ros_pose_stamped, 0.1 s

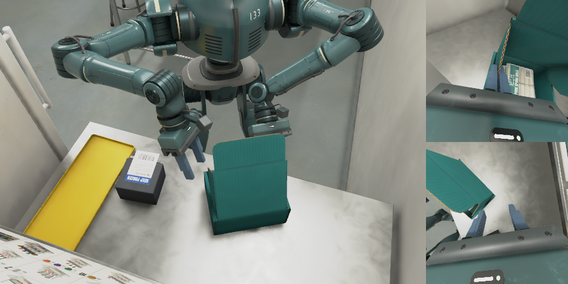R 546 -196 299, 37 20 -91, 80 -56 20, 50. L 497 40 156, 85 2 -53, 4 -100 3, 2. Base. Camera 1003 -237 1005, -59 11 -80, 20 98 -1
right_pose: {position: {x: 0.5462, y: -0.1958, z: 0.2994}, orientation: {x: -0.858, y: -0.467, z: -0.214, w: 0.003}}
right_gripper: {position: 0.0503}
left_pose: {position: {x: 0.4973, y: 0.0399, z: 0.1565}, orientation: {x: 0.873, y: 0.025, z: 0.487, w: 0.001}}
left_gripper: {position: 0.0022}
base: {forward: 0.0000, left: 0.0000, turn_left: 0.000}

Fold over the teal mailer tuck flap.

right_pose: {position: {x: 0.5579, y: -0.1753, z: 0.3038}, orientation: {x: -0.831, y: -0.530, z: -0.169, w: -0.001}}
left_pose: {position: {x: 0.4974, y: 0.0395, z: 0.1567}, orientation: {x: 0.873, y: 0.024, z: 0.488, w: 0.001}}
left_gripper: {position: 0.0031}
